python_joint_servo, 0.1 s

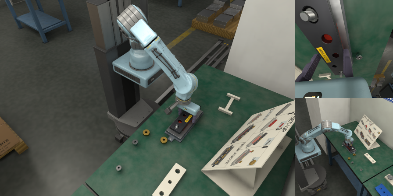R joints 58 47 45 106 -60 55 -94, 504 -230 875, 0 0 -100, -100 -1 0, 64. Torso joints 499. Base. Camera 787 -809 1630, -45 53 -72, 78 63 -2
arm.servo_j([1.015, 0.819, 0.791, 1.850, -1.039, 0.960, -1.645])
arm.gripper.move(0.064)
torso.move(0.499)
base.move(0.000, 0.000, 0.000)

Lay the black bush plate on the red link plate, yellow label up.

arm.servo_j([1.016, 0.818, 0.795, 1.849, -1.037, 0.959, -1.650])
arm.gripper.move(0.069)
